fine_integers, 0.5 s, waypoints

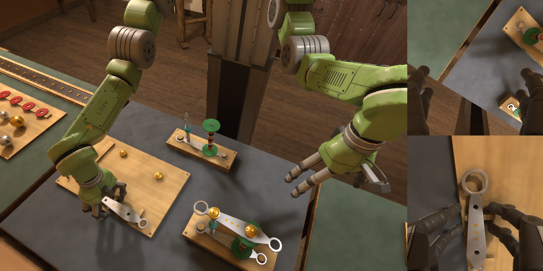R 647 -109 888, 0 0 -100, -100 3 0, 38, tips 18 -27 147, 18 27 146, -18 27 147, -18 -27 147. L 422 395 1081, 0 0 -100, 59 -81 0, 126, tips 18 74 147, 18 -74 147, -18 -74 147, -18 74 147. Base. Camera 768 258 1540, -57 -28 -77, -45 89 1
64658,-10884,88791,21856,-22556,58,3756,1827,-2678,14660,1842,2678,14640,-1842,2685,14664,-1842,-2685,14663,42194,39469,108079,29856,9750,-23,12610,1842,7400,14658,1842,-7407,14654,-1842,-7406,14654,-1842,7407,14654,0,0,0

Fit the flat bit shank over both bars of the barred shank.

64707,-10918,88475,21867,-22573,85,2978,1827,-2178,14660,1842,2178,14640,-1842,2196,14657,-1842,-2185,14663,42175,39471,108085,29859,9752,-27,12610,1842,7400,14657,1842,-7407,14654,-1842,-7406,14654,-1842,7408,14654,0,2,0
